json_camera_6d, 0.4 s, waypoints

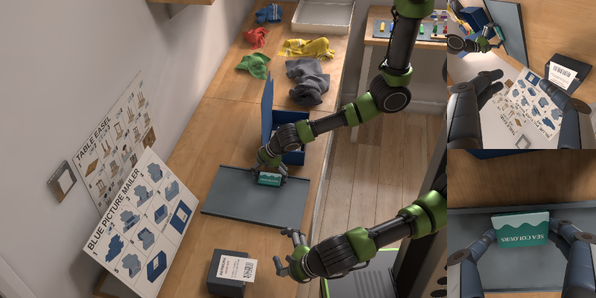R 175 112 1580, 10 71 70, 96 11 -25, 79, tips 0 -48 145, 12 48 147, -12 48 146. L 164 273 1161, -29 -14 95, -39 92 2, 59, tips 0 38 146, 12 -38 147, -12 -38 146. Base. Camera 1221, -10 -71 -70
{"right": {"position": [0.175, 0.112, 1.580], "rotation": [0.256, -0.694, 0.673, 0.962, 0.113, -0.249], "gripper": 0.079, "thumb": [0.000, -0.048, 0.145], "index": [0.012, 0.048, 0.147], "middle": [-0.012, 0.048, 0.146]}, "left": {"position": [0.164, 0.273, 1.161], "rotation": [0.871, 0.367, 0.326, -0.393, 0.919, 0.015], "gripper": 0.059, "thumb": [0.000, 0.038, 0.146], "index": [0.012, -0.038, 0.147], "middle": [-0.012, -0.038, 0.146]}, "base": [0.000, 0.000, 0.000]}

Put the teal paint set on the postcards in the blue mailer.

{"right": {"position": [0.173, 0.104, 1.573], "rotation": [0.260, -0.693, 0.672, 0.961, 0.117, -0.252], "gripper": 0.064, "thumb": [0.000, -0.032, 0.144], "index": [0.012, 0.032, 0.146], "middle": [-0.012, 0.032, 0.146]}, "left": {"position": [0.164, 0.273, 1.161], "rotation": [0.871, 0.368, 0.326, -0.394, 0.919, 0.015], "gripper": 0.059, "thumb": [0.000, 0.039, 0.146], "index": [0.012, -0.038, 0.146], "middle": [-0.012, -0.038, 0.146]}, "base": [0.000, 0.000, 0.000]}
